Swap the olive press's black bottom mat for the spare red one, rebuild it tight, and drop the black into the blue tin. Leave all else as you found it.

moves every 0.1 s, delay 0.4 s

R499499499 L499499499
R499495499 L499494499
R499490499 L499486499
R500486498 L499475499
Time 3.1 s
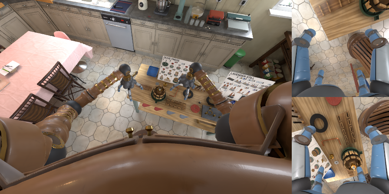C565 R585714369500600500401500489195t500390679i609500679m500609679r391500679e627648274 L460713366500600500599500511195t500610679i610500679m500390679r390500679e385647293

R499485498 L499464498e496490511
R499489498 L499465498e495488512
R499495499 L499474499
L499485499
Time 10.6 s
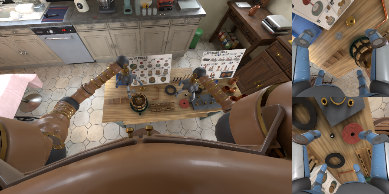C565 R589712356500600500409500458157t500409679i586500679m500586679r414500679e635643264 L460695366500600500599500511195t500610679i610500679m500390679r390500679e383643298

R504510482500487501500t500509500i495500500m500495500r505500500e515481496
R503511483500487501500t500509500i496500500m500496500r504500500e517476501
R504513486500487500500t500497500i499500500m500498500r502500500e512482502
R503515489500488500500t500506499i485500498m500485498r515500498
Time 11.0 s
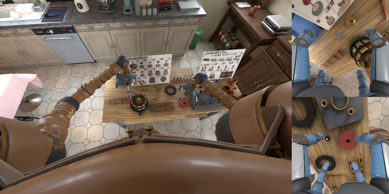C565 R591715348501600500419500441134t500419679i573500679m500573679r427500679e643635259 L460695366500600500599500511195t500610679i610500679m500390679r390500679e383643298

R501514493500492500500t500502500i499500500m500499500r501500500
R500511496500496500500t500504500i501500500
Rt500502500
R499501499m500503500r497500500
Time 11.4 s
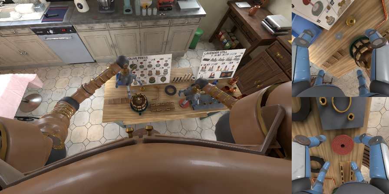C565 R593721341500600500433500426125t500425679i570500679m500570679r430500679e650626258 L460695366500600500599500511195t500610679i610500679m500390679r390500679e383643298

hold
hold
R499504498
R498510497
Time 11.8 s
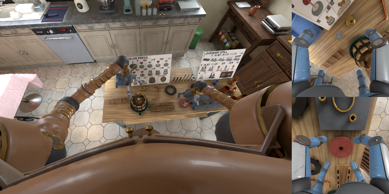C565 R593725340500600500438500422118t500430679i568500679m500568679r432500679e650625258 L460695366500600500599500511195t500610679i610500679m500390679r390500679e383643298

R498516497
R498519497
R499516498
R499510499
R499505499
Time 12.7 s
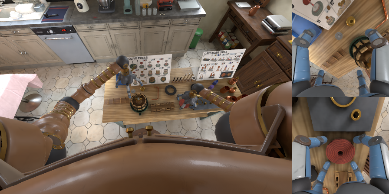C565 R593735339500600500437500422118t500431679i569500679m500569679r432500679e648629258 L460695366500600500599500511195t500610679i610500679m500390679r390500679e383643298

Rt500512500i488500500m500488500r512500500
Rt500505500i489500500m500490500r512500500
Rt500503499i496500499m500494499r503500499
Rt500509497i489500497m500485496r508500497
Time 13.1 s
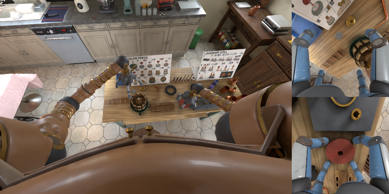C565 R593735340500600500437500422106t500438679i564500679m500564679r435500679e648629258 L460695366500600500599500511195t500610679i610500679m500390679r390500679e383643298

Rt500515495i481501494m500478493r516501495
Ri480500495m500477494r517501496
Rm501478495
Rm501479495
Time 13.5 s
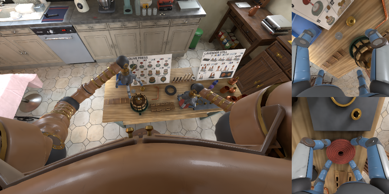C565 R593734340500600500437500422095t500444679i558500679m500559679r444499679e648629259 L460695366500600500599500511195t500610679i610500679m500390679r390500679e383643298

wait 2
R500498498 L488498497t500494500i494500500m500506500r506500500
R499494498 L474497496t500489500i489500500m500511500r511500500
R492483499e501499500 L460495494t500489500i488500500m500512500r512500500e476497481
R483472499e500499504 L450494492t500491500i489500500m500511500r511500500e471494477
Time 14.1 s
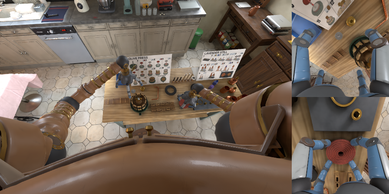C565 R593735340500600500437500422093t500445678i557500678m500558678r444500678e648629258 L460695366500600500599500511195t500610679i610500679m500390679r390500679e383643298

R471468500e498501512 L445493492t500494500i489500500m500511500r511500500e471493474
R461469501e494505520 L445493492t500495500i489500500m500511500r511500500e472492474
R456472502m502478494r516501496e490510525 L446493493t500494500i489500500m500511500r511500500e467482479
R453474503e486513528 L446494493t500493500i489500500m500511500r511500500e463474481
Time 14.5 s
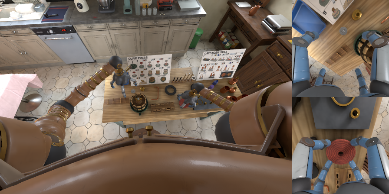C565 R590730339500600500437500422092t500445678i557500678m500558678r444500678e648628257 L447694364500600500599500511176t500598679i598500679m500402679r402500679e376642292

R452476502e483515530 L446494493t500492500i489500500m500511500r511500500e469478478
R451477501e480515532 L446493492t500492500i489500500m500511500r511500500e476485475
R451478501e477516533 L446493492t500491500i488500500m500512500r512500500e480488475
R451479501e473517534 L446493492t500491500i488500500m500512500r512500500e481487476
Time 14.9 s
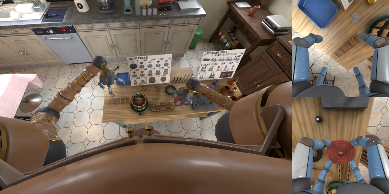C565 R574717340500600500437500422092t500445678i557500678m500558678r445500678e646630264 L424691361500600500599500511155t500590679i584500679m500416679r416500679e363638280

R451481501e470518535 L447493492t500491500i488500500m500512500r512500500e483487477
R451482502e467517535 L447493492t500491500i488500500m500512500r512500500e485487478
R450483502e463517534 L447493493t500490500i488500500m500512500r512500500e486487479
R450483501 L447493493t500488500i488500500m500512500r512500500e487486481
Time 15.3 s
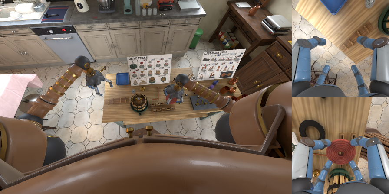C565 R553707341500600500437500422092t500445678i557500678m501558678r445500678e638637277 L400689358500600500599500511130t500579679i570500679m500430679r429500679e351630268

R450484501 L447493492t500488500i487500500m500513500r513500500e488487483
R450486501i481501495m502478495 L449493492t500488500i487500500m500513500r513500500e490487485
R449488501 L459494494t500487500i487500500m500513500r513500500e493490489
R449488502 L472495495t500487500i487500500m500513500r513500500e495492494
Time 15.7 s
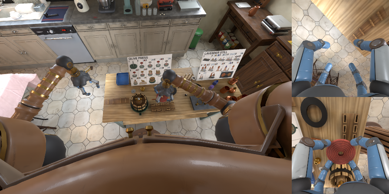C565 R531699342500600500437500422092t500445678i557500678m501558678r445500678e624644292 L376686355500600500599500511104t500567679i556500679m500444679r444500679e344625257

R450490502 L486497497t500487500i487500500m500513500r513500500
R450492502e457497530 Lt500487499i488500499m500512499r512500499
R450495501e463483540 Lt500487499i493500499m500507499r507500499
R449497502e468468549 Lt500488500i495500500m500505500r505500500
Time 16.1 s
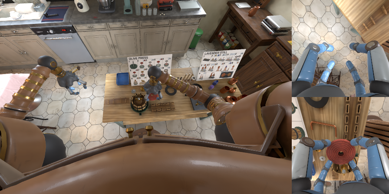C565 R508693343501600499437500422092t500446678i557500678m501558678r445500678e605650307 L356684352501600500599499511072t500551679i541500679m500459679r459500679e340619250

R449499503e467460551 Lt500499499i496500498m500504498r504500498
R449502503e464460545 Lt500491495i481500491m500519491r519500491
R450508502e459475528 Lt500496500i499500500m500501500r501500500
R452513502e457491512 Lt500499502i504500503m500496503r496500503
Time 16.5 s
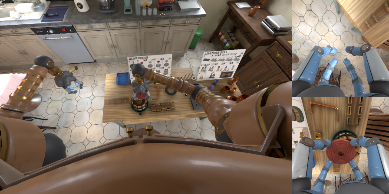C565 R485690344502600499437501422092t500446678i557500678m501558678r445500678e585647321 L354683352500600500599500511043t500534679i529500679m500471679r471500679e339618249

R456521502e459499503 Lt500501503
R460528502 Lt500497498i496500498m500504498r504500498
R467536502 Lt500498500i502500500m500498500r498500500
R475542502i481502495
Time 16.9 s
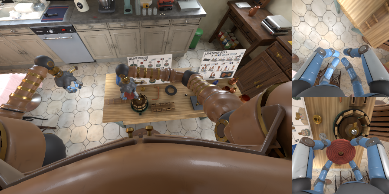C565 R462692345502600500437501422092t500446678i557500678m501558678r445500678e567632339 L354683352500600500599500511027t500527677i520500676m500480676r480500676e340618248

R484546502e483516485
R492545501e488517484 Li502500501m500498501r498500501
R498535500
R500522501
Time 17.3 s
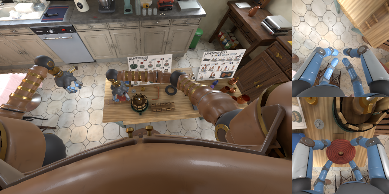C565 R445706346502600499437500422092t500446678i557500678m501558678r445500678e550633339 L354683352500600500599500511030t500527678i524500677m500476678r476500677e340618248

R502511501
R502503501
hold
hold
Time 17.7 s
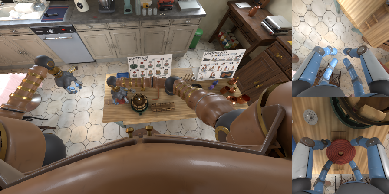C565 R440724346501600499437500422092t500446678i557500678m501558678r445500678e543639333 L354683352500600500599500511034t500527679i527500679m500473679r473500679e340618248

hold
hold
R502499499 L502498499
R503499500 L503498499
R503499500
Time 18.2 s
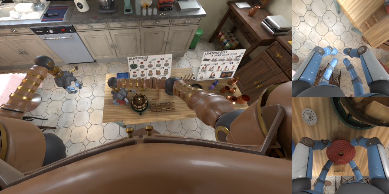C565 R441725346500600500437500422092t500446678i557500678m501558678r445500678e543640332 L354683352500600500599500511034t500527679i527500679m500473679r473500679e340618248

hold
Ri480502495r515500497
hold
R501500499
R501504499
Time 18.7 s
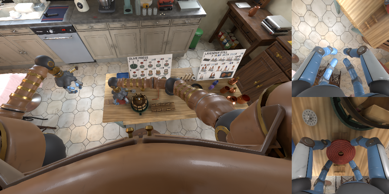C565 R441725346500600500437500422092t500446678i557500678m501558678r445500678e544640332 L355683352500600500599500511034t500527679i527500679m500473679r473500679e340618249

R501508498
R502511498
R502511499
R501508499
R501504499t500508498i487501497m502486497r509500498
Rt500501500i498500500m500498500r502500500
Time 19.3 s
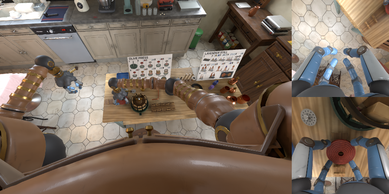C565 R441728346500600500437500422092t500446678i557500678m501558678r445500678e543641332 L355683352500600500599500511034t500527679i527500679m500473679r473500679e340618249

Rt500499500i501500500m500501500r499500500
Rt500499500i501500500m500501500r499500500
Rt500498500i502500500m500502500r498500500
Rt500498500i502500500m500502500r498500500
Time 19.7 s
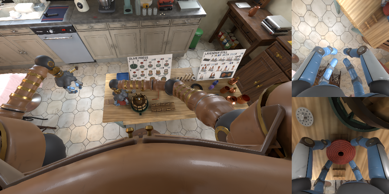C565 R441731346500600500437500422093t500446678i557500678m501558678r445500678e543642331 L355683352500600500599500511034t500527679i527500679m500473679r473500679e340618249

Rt500491500i507500500m500508500r492500500
Rt500489500i509500500m500509500r490500500
Rm500506500
hold
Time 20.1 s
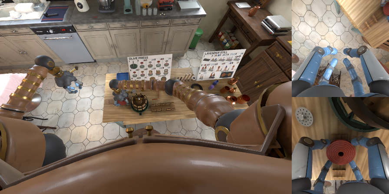C565 R441732346500600500437500422098t500443679i560500678m501561679r442500678e543642330 L355683352500600500599500511034t500527679i527500679m500473679r473500679e340618249

hold
hold
hold
hold
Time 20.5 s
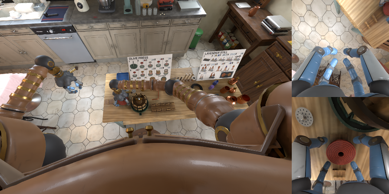C565 R441732346500600500437500422116t500432679i568500678m501568679r433500678e543642330 L355683352500600500599500511034t500527679i527500679m500473679r473500679e340618249

R501492499 L510500494500503500500
R501484499500501501500t500503500i497500500m499497500r503500500 L519501488500508500500
R502477499500505501500t500508500i492500500m499492500r508500500 L529502482500512500500
R503473498500510500500t500512500i488500500m500488500r512500500 L537504476500515500500e501503488
R505473498500514499500t500512500i488500500m500488500r512500500 L541504474500517500500e500502488
R506475498500517499500t500511500i489500500m500488500r511500500 L540504474500517500500e501503489
R508476497500518500500t500511500i489500500m500488500r511500500 L540505474500517499500e502504491
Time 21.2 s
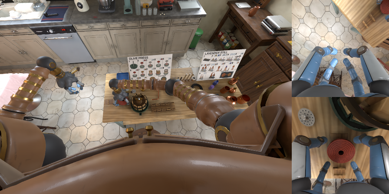C565 R441728346500600500437500422116t500432679i568500678m500568679r433500678e544642331 L359683349500600500600500505034t500527679i527500679m500473679r473500679e340619247

R511476496500518500500t500511500i489500500m500488500r511500500 L540505474499517499500e501502493
R513477496499518500500t500511500i489500500m500488500r511500500 L541505474499517500500e501502497
R514478496499518500500t500511500i489500500m500488500r511500500 L541504474499517500500e501502498
R516480495500518499500t500511500i489500500m500488500r511500500 L541504474499517499500e501502500
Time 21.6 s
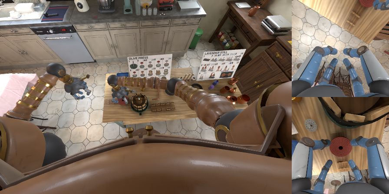C565 R443717346500600500422500437088t500447679i555500678m500554679r446500678e546642332 L375686339499600501598501481034t500527679i527500679m500473679r473500679e341621241

R517480495500518499500t500504500i490500500m500495500r509500500 L539504475499516499500e501502502
R518482494500518499500t500504500i496500500m500495500r504500500 L531504480500513500500e501502503
R519483494500517500500t500500501m500499500r501500500e513499501 L522502486500509500500e500500504
R520484494500517500500t500504499i496500498m500494498r504500498e518490511 L512500492
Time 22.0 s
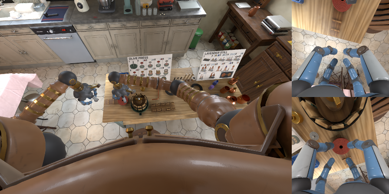C565 R448707345499600500408499461060t500461679i542500679m500540679r459500679e552644330 L393688328499600500590501456034t500527679i527500679m500473679r473500679e341622238

R522484495499518499500t500501500i498500500m500499500r502500500e519485515 L504500497499501499500
R522485494499518499500t500504499i496500499m500495499r504500499e520484515
R522486493499518500500t500507497i491500497m500490496r509500497e521482515 L501499500
R523488492499518500500t500501500i500500501m500499500r500500501e522481514
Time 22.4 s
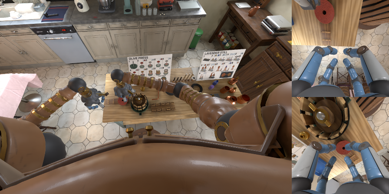C565 R455699343499600501401499488046t500467679i534500679m500533679r466500679e557647327 L406690320499600501579501439034t500527679i527500679m500473679r473500679e341622238

R524489493499518499500t500497502m500504502r497500502e522480514
R524490493499518499500t500495502m500507503e522479514
R525491493499518500500m500504501e523477513
R525494493499517500500r499500500e524482508
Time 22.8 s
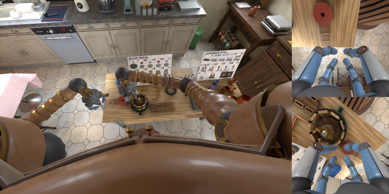C565 R464692340499600501401499516036t500471678i529500677m500527677r471500677e567640333 L407690319500600500578500438034t500527679i527500679m500473679r473500679e341622238

R524497493499517500500e522487503
R519500494499514500500e517490502
R514502496499510499500e511493501
R507503497499505499500e505497501
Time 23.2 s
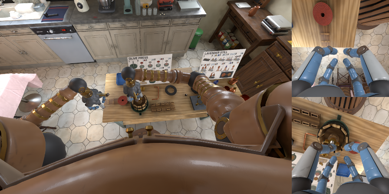C565 R475688337499600501410499543043t500468679i531500679m500531679r469500679e578632338 L407690319500600500578500438034t500527679i527500679m500473679r473500679e341622238

hold
hold
hold
R502502500500497500500
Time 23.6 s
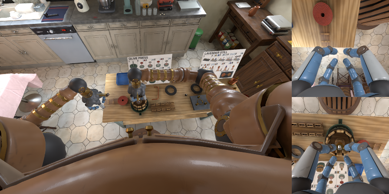C565 R482688335500600501421499562044t500468679i531500679m500532679r468500679e586628339 L407690319500600500578500438034t500527679i527500679m500473679r473500679e341622238

R502506500500494500500
R502511500500491500500
R502515500500489500500
R501518500500492500500
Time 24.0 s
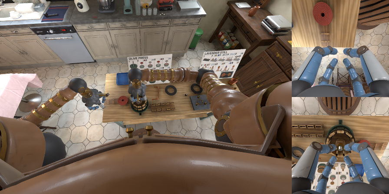C565 R483688335500600500422500562044t500468679i531500679m500532679r468500679e587627339 L407690319500600500578500438034t500527679i527500679m500473679r473500679e341622238

R501520499500496501500
R501517499
R502512499
R502506499
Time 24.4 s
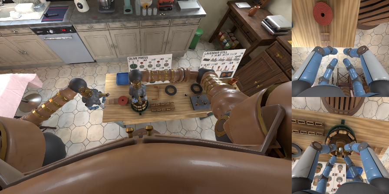C565 R483693335500600500414500552044t500468679i531500679m500532679r468500679e587627340 L407690319500600500578500438034t500527679i527500679m500473679r473500679e341622238

R501501499
hold
hold
Rt500503500i497500500m500497500r503500500
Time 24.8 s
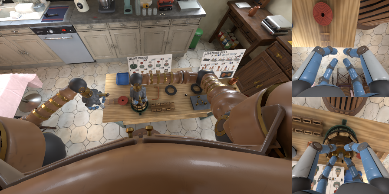C565 R483701335500600500413500549044t500468679i531500679m500532679r468500679e588629338 L407690319500600500578500438034t500527679i527500679m500473679r473500679e341622238

Rt500509500i492500500m500492500r508500500
Rt500503499i497500499m500497499r503500499
Rt500510495i485500493m500485493r515500493
Rt500504500i499500500m500499500r504500500
Rt500502502i503500502m500502502r501500502
Rt500499500i495500498m500495498r503500499
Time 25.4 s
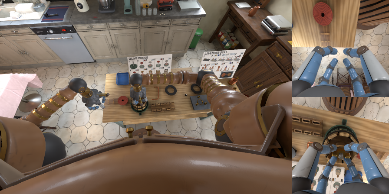C565 R483701335500600500413500549038t500472679i529500679m500529679r471500679e588629337 L407690319500600500578500438034t500527679i527500679m500473679r473500679e341622238

Rt500509493i482500490m500480489r517500489
Rt500514490i475500485m500475485r523500485
hold
R502498499500499500500t500514492i475501485m499475485r524500485
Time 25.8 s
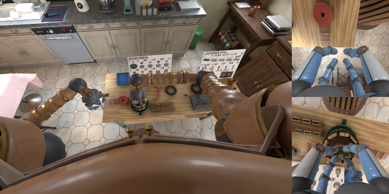C565 R483701335500600500413500549029t500477679i525500678m500526679r476500679e588629337 L407690319500600500578500438034t500527679i527500679m500473679r473500679e341622238

R502498499500494500500t500516491i472501483m499472483r526500483
R502498499500487500500t500516490i471501481m500470481r528500481
R502498499500477500500t500516490e497481514
R502498500500467500500
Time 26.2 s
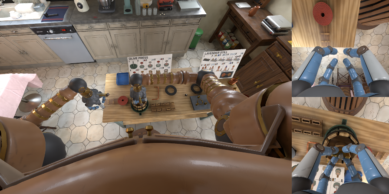C565 R483701335500600500413500549025t500479676i523499676m500523677r479500676e588629337 L407690319500600500578500438034t500527679i527500679m500473679r473500679e341622238

R501498499500458500500
R502498499500452500500
R502498499500449500500e492465521
R502498499500448500500
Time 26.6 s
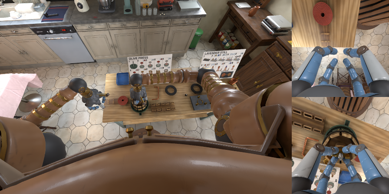C565 R483701335500600500405500530024t500480675i522500676m499523677r478500676e587625340 L407690319500600500578500438034t500527679i527500679m500473679r473500679e341622238

R502498499500448500500
R502498499500448500500e488467515
R502498498500448500500
R502499498500450500500i473499482m504471481r529502480
